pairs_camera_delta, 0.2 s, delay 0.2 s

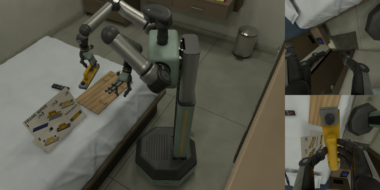R -374 -197 1817, 4 69 72, 96 17 -22, 20, tips 0 -19 144, 23 18 146, 0 18 147, -23 18 147. L -136 -5 1667, -24 95 20, 80 7 60, 36, tips 0 28 145, 23 -101 131, 0 -26 146, -23 -102 129. Base. Camera 1648, -3 -70 -72

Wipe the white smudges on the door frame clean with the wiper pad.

R: position x=+0 y=-1 z=-1 rotation rx=-0.1 ry=-0.1 rz=+0.1 grip=-15 thumb thumb_x=+0 thumb_y=+23 thumb_z=-10 index index_x=+0 index_y=-14 index_z=-5 middle middle_x=+0 middle_y=-15 middle_z=-6 ring ring_x=+0 ring_y=-14 ring_z=-5 | L: position x=+0 y=+0 z=+0 grip=+1 thumb thumb_x=+0 thumb_y=+0 thumb_z=+0 index index_x=+0 index_y=-2 index_z=-2 middle middle_x=+0 middle_y=+0 middle_z=+0 ring ring_x=+0 ring_y=+0 ring_z=+0 | base forward=+0 left=+27 turn_left=+13.0
